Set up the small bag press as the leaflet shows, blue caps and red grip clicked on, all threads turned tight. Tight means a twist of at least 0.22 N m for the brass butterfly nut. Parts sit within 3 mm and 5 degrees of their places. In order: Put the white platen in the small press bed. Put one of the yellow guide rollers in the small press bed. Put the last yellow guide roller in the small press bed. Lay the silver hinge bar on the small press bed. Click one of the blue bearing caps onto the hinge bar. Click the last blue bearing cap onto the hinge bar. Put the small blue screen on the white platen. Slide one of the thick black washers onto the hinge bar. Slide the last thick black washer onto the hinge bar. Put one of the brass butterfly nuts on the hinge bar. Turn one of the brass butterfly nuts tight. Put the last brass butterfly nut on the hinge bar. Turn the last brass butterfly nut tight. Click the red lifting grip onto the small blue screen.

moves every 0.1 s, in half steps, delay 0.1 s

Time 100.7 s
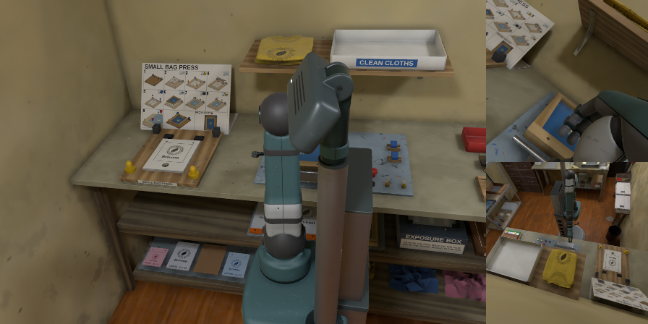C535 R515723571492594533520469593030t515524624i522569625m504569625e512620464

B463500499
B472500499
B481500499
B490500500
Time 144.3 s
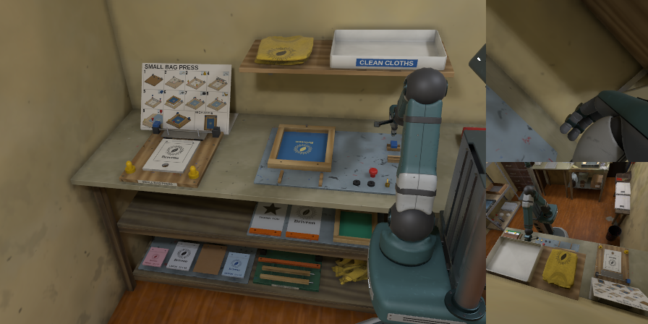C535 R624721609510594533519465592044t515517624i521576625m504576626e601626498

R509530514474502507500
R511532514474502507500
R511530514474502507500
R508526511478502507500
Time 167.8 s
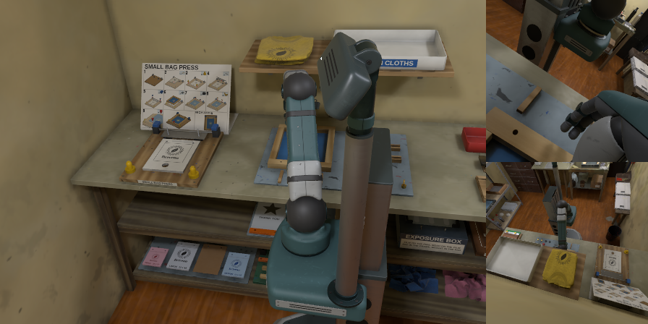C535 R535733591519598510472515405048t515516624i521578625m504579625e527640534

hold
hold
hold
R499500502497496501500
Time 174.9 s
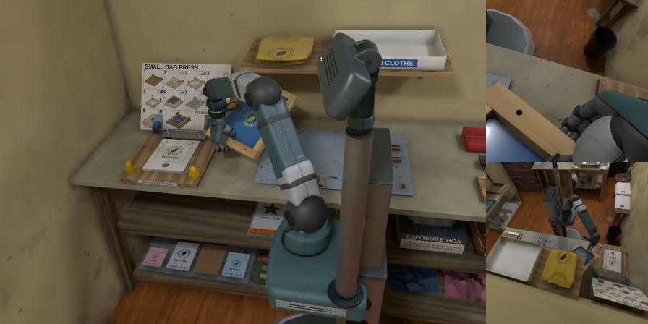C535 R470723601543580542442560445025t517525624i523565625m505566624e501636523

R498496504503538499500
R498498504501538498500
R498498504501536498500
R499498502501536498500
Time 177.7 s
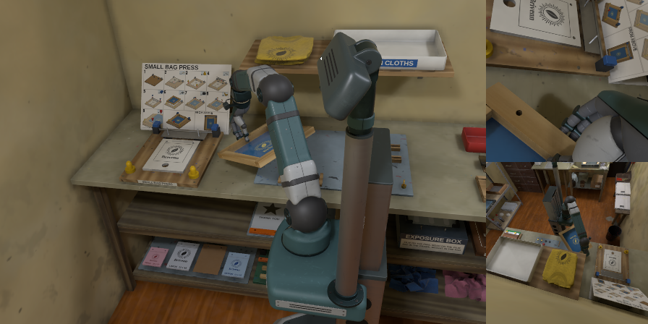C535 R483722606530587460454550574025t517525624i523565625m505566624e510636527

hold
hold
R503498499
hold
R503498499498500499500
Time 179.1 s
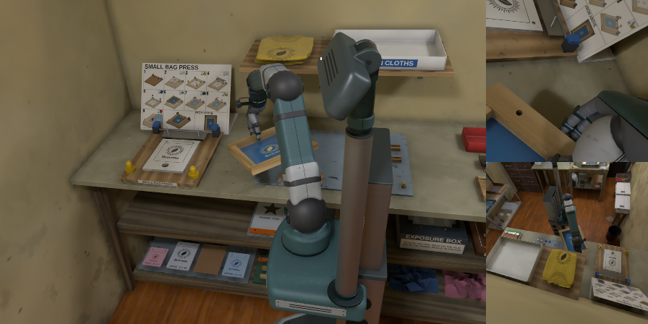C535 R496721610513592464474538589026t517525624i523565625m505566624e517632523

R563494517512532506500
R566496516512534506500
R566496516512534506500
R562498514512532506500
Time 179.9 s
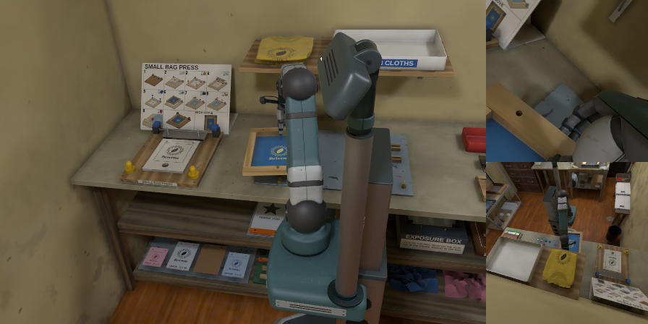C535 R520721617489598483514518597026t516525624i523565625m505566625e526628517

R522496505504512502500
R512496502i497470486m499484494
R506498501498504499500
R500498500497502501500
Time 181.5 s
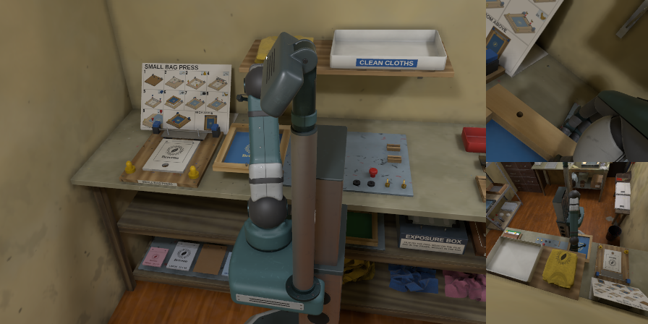C535 R495721626485598489522514596026t515525624i521565625m504567625e498628523

B570500500
B572500500
B572500501
B572500501
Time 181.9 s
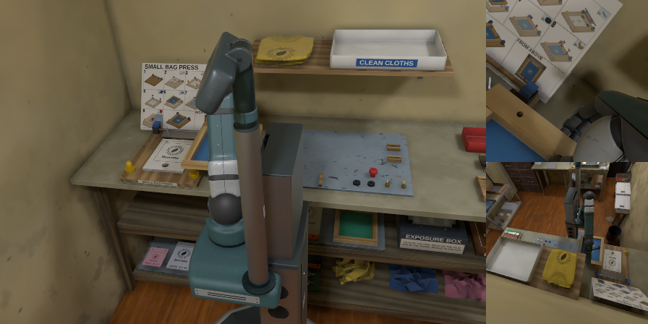C535 R467721632485598489522514596026t515525624i520565625m504566625e469628529

B569500501
B566500501
B561500501
B555500500
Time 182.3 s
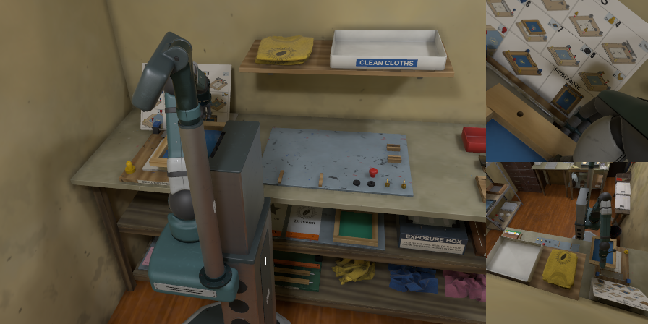C535 R438721639485598489522514597026t515525624i520565625m504566625e440628536

B549500500
B541500500
B533500500
B525500500
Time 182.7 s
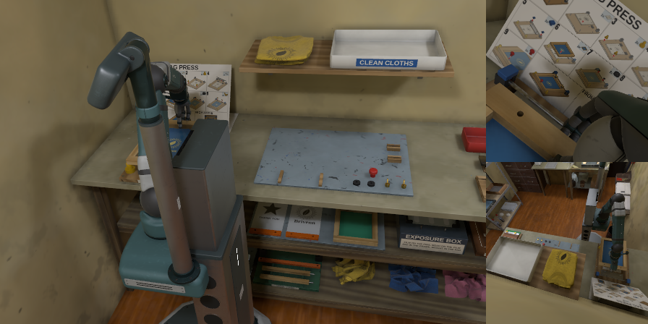C535 R417721644485598489522514597026t515525624i520565625m503566625e420628541

B516500500
hold
hold
hold
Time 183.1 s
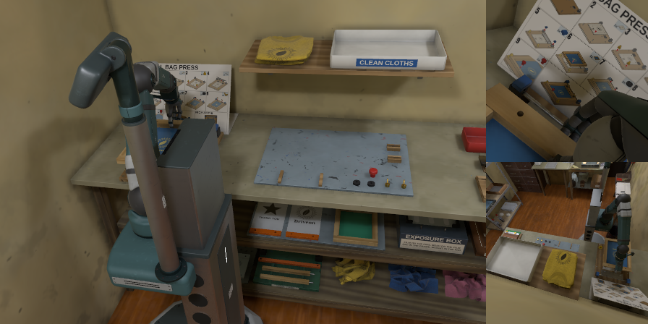C535 R410721645486598489522514597026t515525624i520565625m503566625e413628542

R505502512 B501500500
R511508526496500500500
R518514539494500499500
R520516544
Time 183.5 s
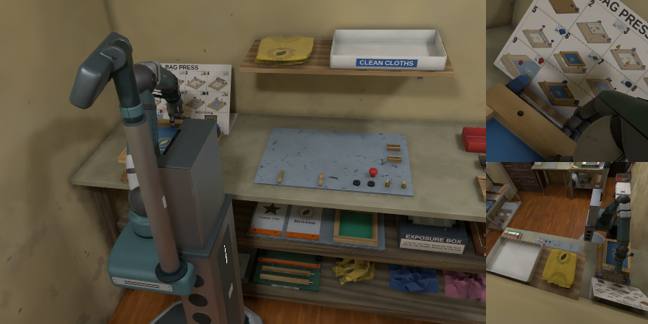C535 R411721648486598488522515596026t515525624i520565625m503566625e413629545

R518518539496502500500
R512522529
R507522517
R503518508
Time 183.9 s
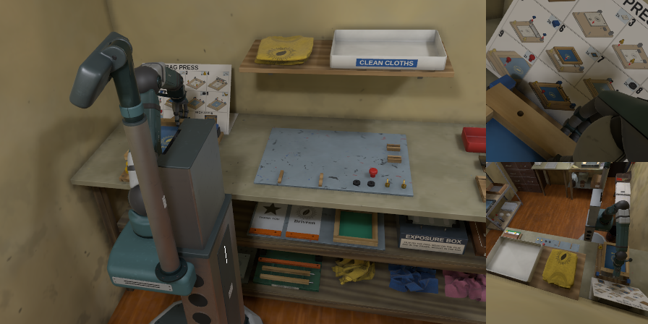C535 R415726656486598486523517596026t515525624i520565625m503566625e414634553

R501508503
hold
hold
hold
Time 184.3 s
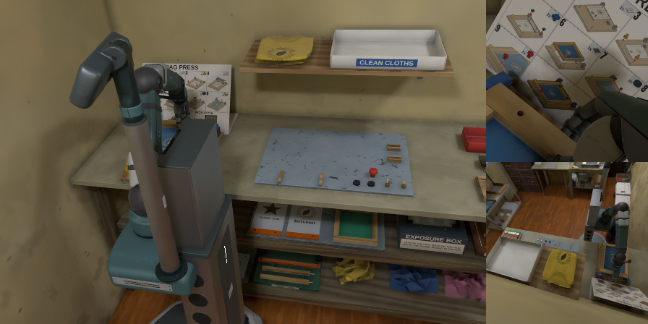C535 R416728657486598487523516596026t515525624i520565625m503566625e415635555

hold
hold
R496498498
hold
R496498498
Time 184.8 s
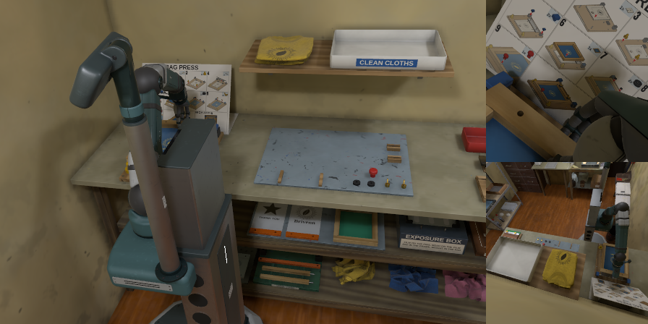C535 R415728657486598487523516596026t515525624i520565625m503566625e415635555

hold
hold
R498500499496498500500
R498504499
R497508501
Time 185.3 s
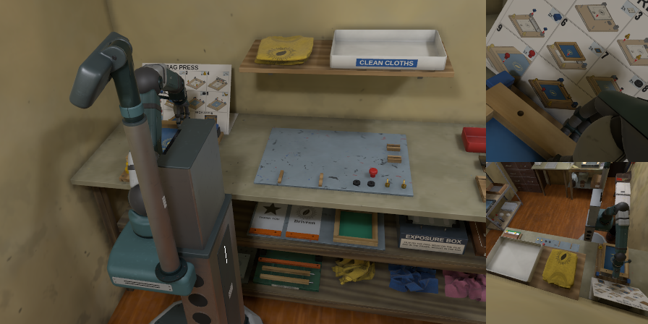C535 R415729657487598486522517596026t515525624i520565625m503566625e414635555

R497508501
R498508499
R498510499t506550471i499470487
R498510499
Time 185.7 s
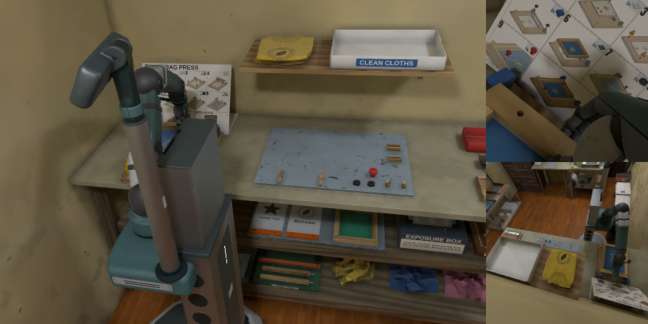C535 R415731657487598486522517596026t515525624i520565625m503566625e414636556

R498510499
R498508499
R498510499
R498510499
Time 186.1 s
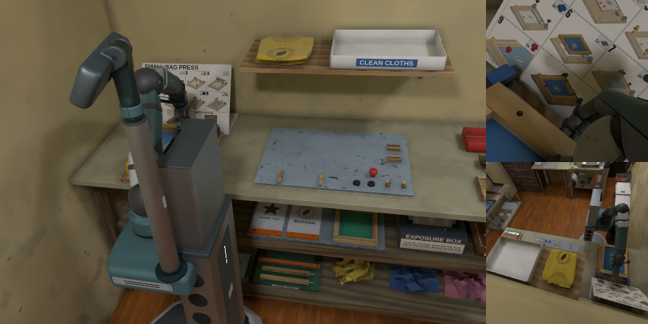C535 R415733657487598486522517596026t515525624i523565625m504566625e415637557

R496510498498498499500
R496510498
R496510498
R498510499499500502500
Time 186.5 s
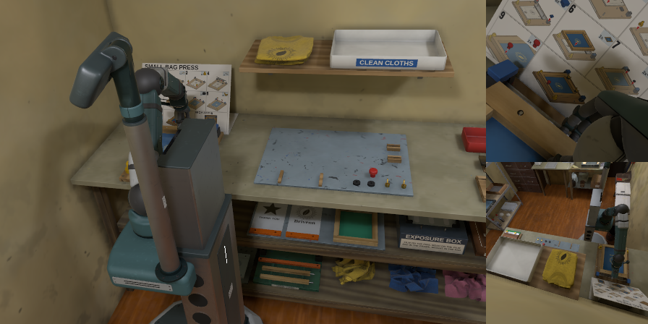C535 R415736657487598486522516596025t516526624i523566625m504567625e415637557

R498510499
R496508500
R496508500500498500500
R496506500
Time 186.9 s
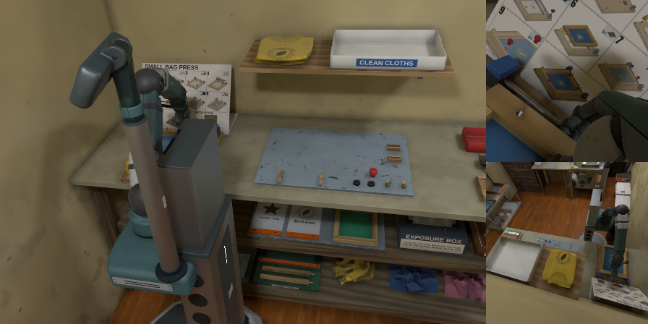C535 R415738657487598487522516596025t516526624i523566625m504567625e415638558

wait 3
R498498499
Rt506547474i497471487m501485494
Rt504542480i497475490m501487495
R498498499500500500500t503535485i497480493m501490497
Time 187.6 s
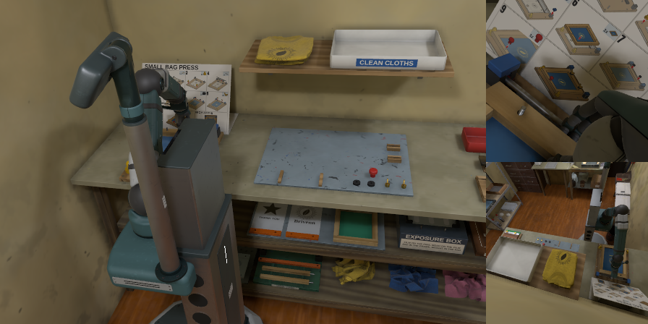C535 R415739657487598488522515596025t516526624i523566625m504567625e415638558

R498498499502500501500t502530488i499483494m500492497
R499498497502500501500t502527490i501485496m500493498
Rt502526491i500486496
R498500499499500502500t502524492i499487497m500494498
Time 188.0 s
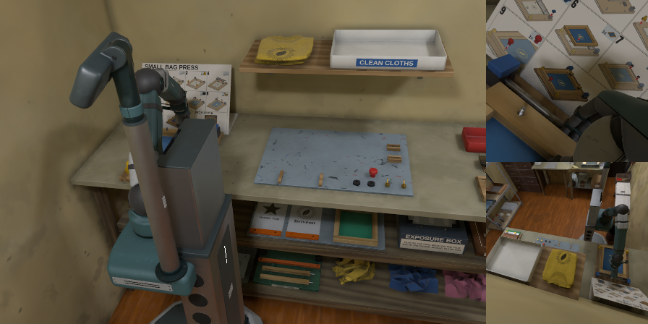C535 R415739656487599490522513597026t515525624i521566625m504567625e415637558

Rt502523493i499488497
Rt502522493
R498500499500500500500t501517496i500491498m500496499
Rt500506499i500497500m500498500
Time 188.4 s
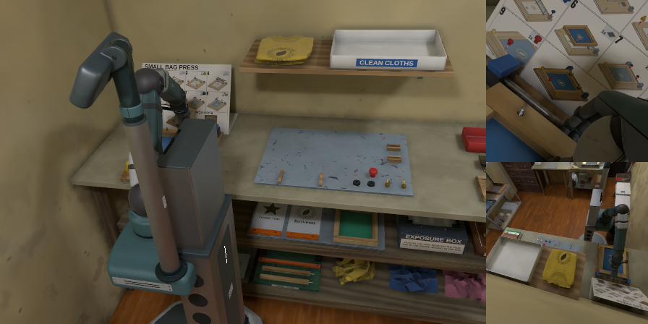C535 R415739656487599490522512597027t515525624i521567625m504567625e415637558

Rt500499500i500501500m500501500
Rt500497500i500503500m500503500
Rt500496500i500505500m500505500
Rt500492500i500509500m500510500
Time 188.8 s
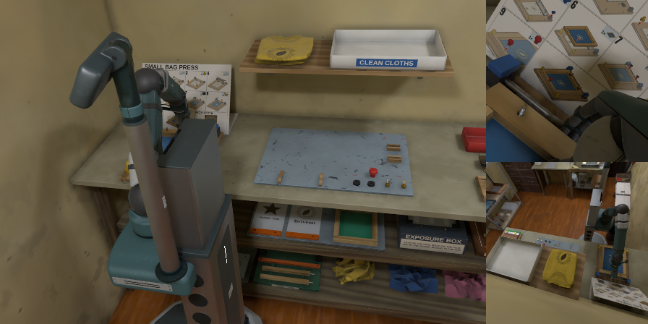C535 R415739656487599491522512597031t515523624i521568626m504569625e415637558

Rt500495500i500506500m500510500
Rt500498500m500509500
R500498500
R500480500502500501500m500507501
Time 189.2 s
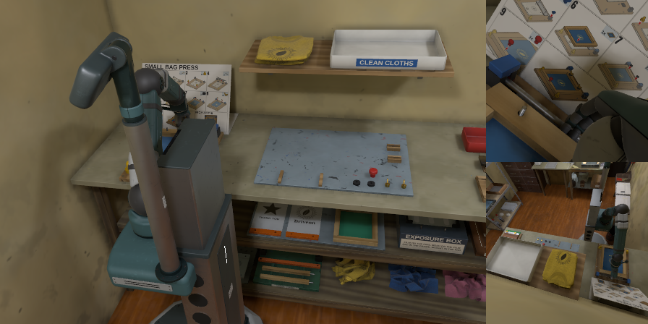C535 R415739656487599491522512597044t515517624i521576626m504575625e415637557

R500456500504500500500t500501500
R501436498512500499500m500499501
R499428497521500499500m500495500
R499436497521500499500m500494500
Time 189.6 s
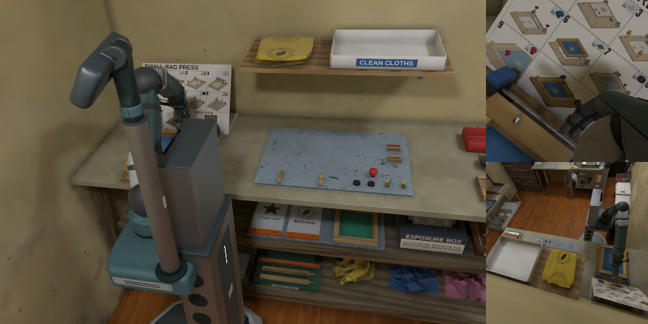C535 R415731656487599495523508597046t515518624i521576626m504581626e414634553

R499450497519500498500
R501474498
hold
R499500502500500500500
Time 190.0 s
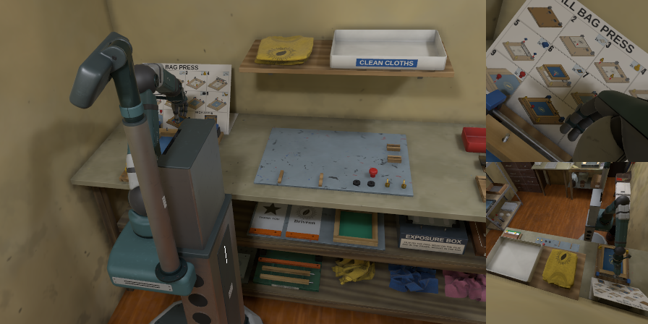C535 R415720656488599507523496597042t515518624i521576626m504576626e414629545

hold
hold
Rt500497501i500504501m500496498
Rt500488501i498514501m500482487
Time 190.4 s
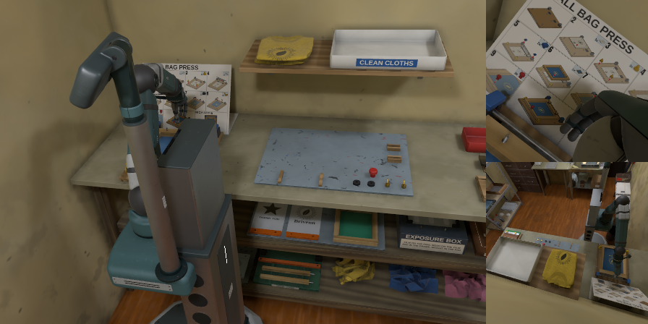C535 R415720656488599507523496597042t515518624i521576626m504575626e414629545

Rt500477500i496524499m501470468
Rt500474498i495524497m502475458
Rt500481497i496516497m502487464
Rm501497484
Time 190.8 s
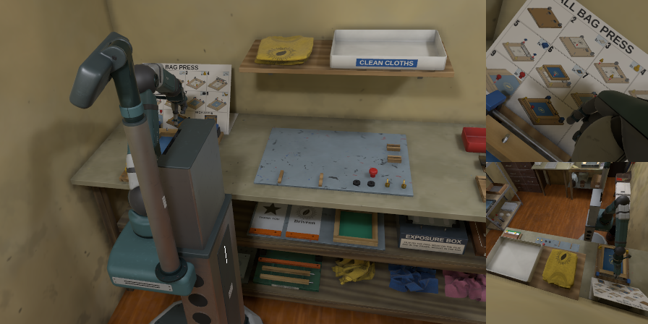C535 R415720656488599507523496597064t515494625i517601625m505545588e414629545

Rm500498493
Rm500500496
hold
hold
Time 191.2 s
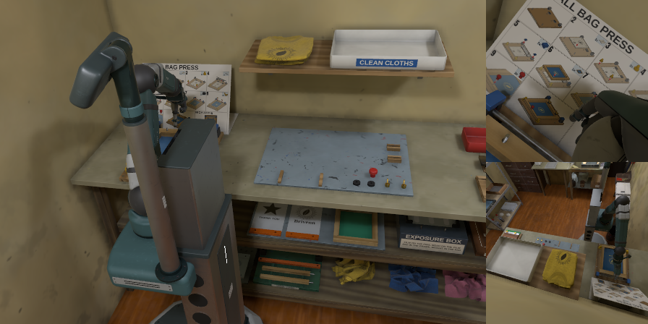C535 R415720656488599507523496597071t515488623i515605624m506543575e414629545

hold
R482500482504494497500t500506502i500497501
R463500463506488497500t501516501i500489502
R444500446508482493500t500517497i500489501
R434502436509478491500i500487497
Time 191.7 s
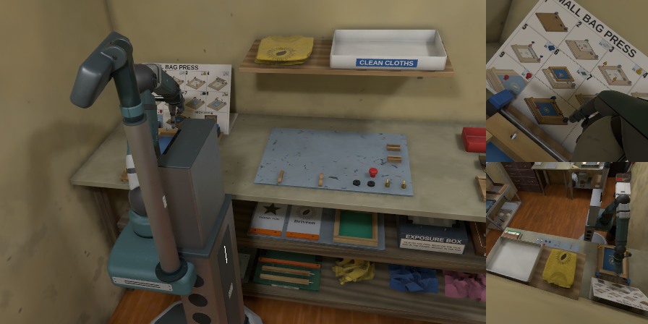C535 R412721653489599509519493598063t515494624i515601625m506544574e413628542

R429504429511476492500t500509490i500489492
R424504425512474490500t501510485i501486482
R426504421514472491500t501512487i501489485
R428504418514472491500t501511492i501490491
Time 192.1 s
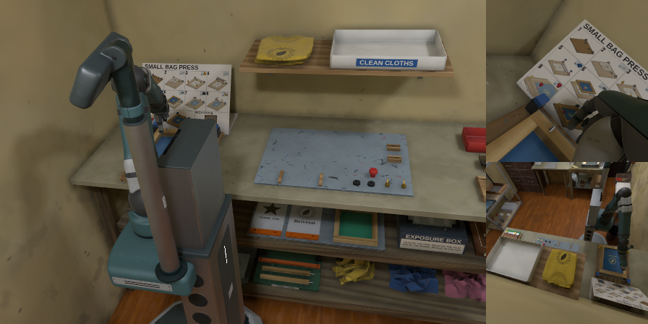C535 R398721639493599516501484599037t516511615i516582617m506544574e410623530

R434504414514472491500t499501498i499501501
R439504417511474492500t500505498i500495498m500500498
R446504425510476494500t500500499i500498498m500499500
R455504434510480494500t500505499i501493497m500500498
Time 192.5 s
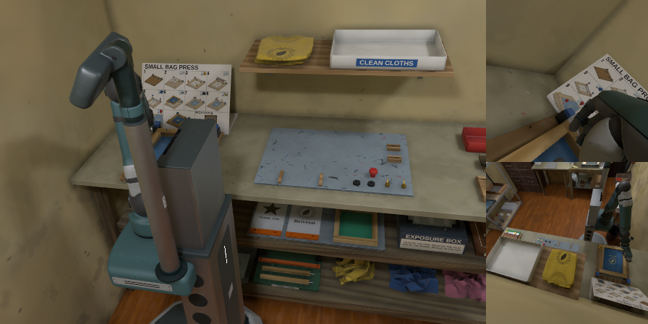C535 R385722622496597525480475595026t516519607i516576609m506544574e409620517

R463504445509482496500t501502500i500498500m500500501
R470502458506486497500t500501500i500498500
R481500476503492499500t501500500i500500501
Rt500501500i500497500
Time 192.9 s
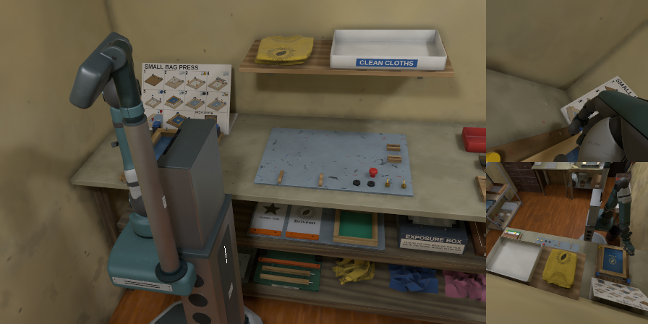C535 R378722610496595531467470589019t516523606i517571607m506544574e410619509

Rt501500500i500500501
hold
R498500499t500499500
Ri500501500 B497500500
B492500500
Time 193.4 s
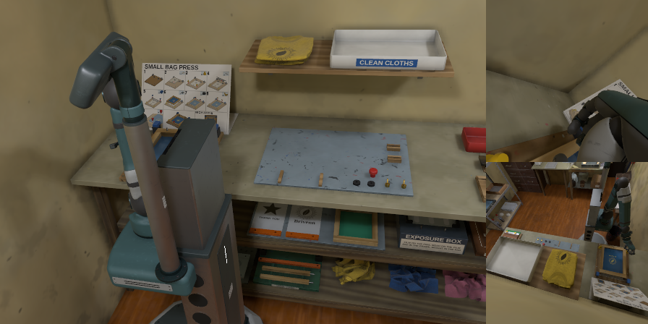C535 R376722609496595531466470589019t517523606i517570608m506544574e410619509

B486500500
B481500500
B476500500
B470500500
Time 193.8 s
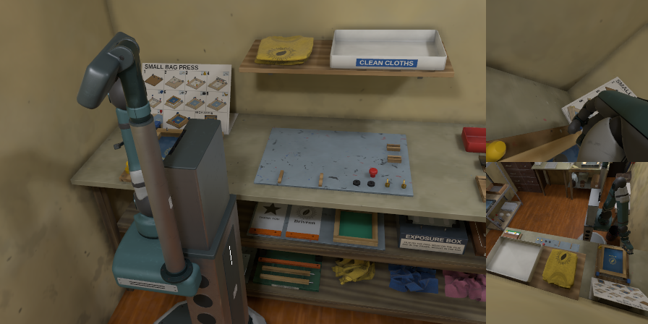C535 R381722608496595531466470589020t517523606i517571608m506544574e415619507

B465500500
B460500500
B455500500
B450500500
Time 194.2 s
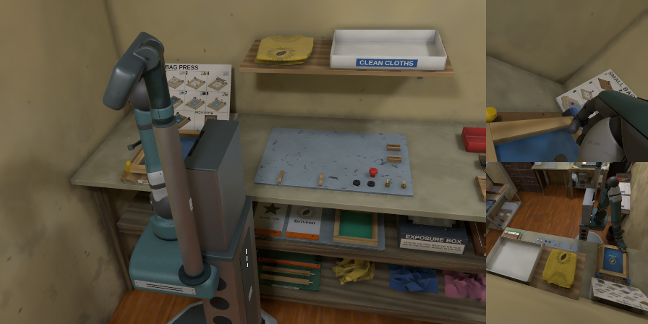C535 R395722605496595531466470589020t517523606i517571608m506544574e429619504

B447500500
B443500500
B439500500
B435500500
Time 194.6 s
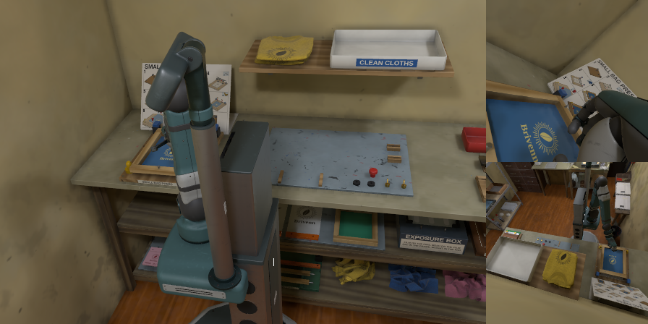C535 R417722600496595531466470589020t517523606i517571608m506544574e451619499

B432500500
B430500500
B428500500
B426500500
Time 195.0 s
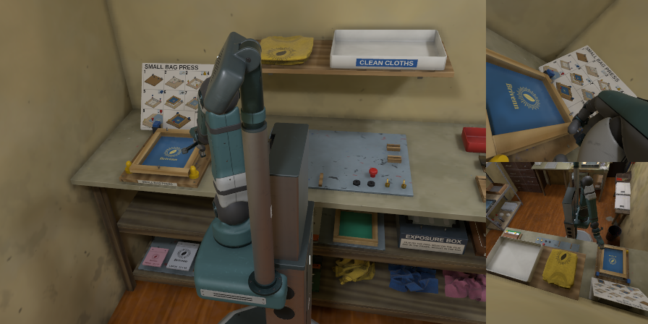C535 R444722594496595531466470589020t517523606i517571608m506544574e478619493

B424500500
B423500500
B423500500
B423500500
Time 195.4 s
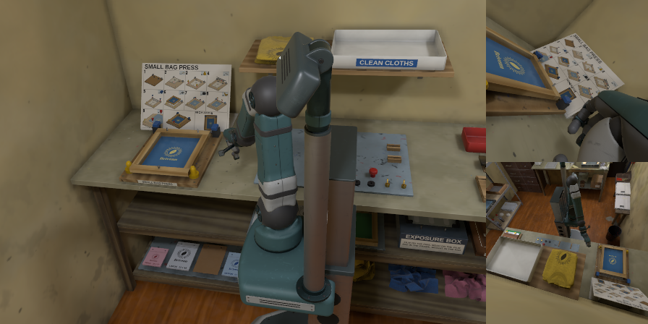C535 R475722587496595531466470589020t517523606i517571608m506544574e509619486

B423500500
B425500500
B425500499
B427500499
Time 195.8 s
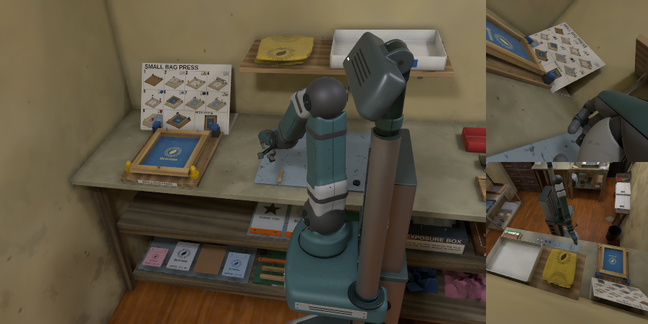C535 R506722579496595531466470589020t517523606i517571608m506544574e540619479

B428500500
B431500500
B434500500
B437500500
